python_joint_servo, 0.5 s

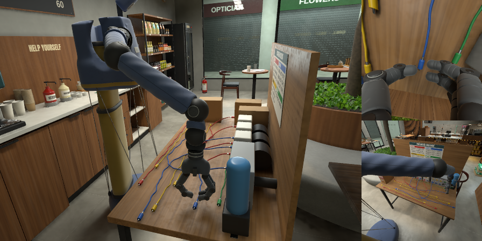R joints 66 75 -98 53 -61 9 78, 546 -1009 44, -3 -7 -100, 99 -11 -2, 19, tips 0 -21 158, 15 20 160, -15 20 160. Torso joints 915. Base. Camera 543 -1743 637, -5 94 -34, 100 4 -5
arm.servo_j([1.144, 1.309, -1.705, 0.920, -1.060, 0.149, 1.355])
arm.gripper.move(0.019)
arm.move_thumb(0.000, -0.021, 0.158)
arm.move_index(0.015, 0.020, 0.160)
arm.move_middle(-0.015, 0.020, 0.160)
torso.move(0.915)
base.move(0.000, 0.000, 0.000)

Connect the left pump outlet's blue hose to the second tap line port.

arm.servo_j([1.128, 1.286, -1.750, 0.900, -1.008, 0.179, 1.376])
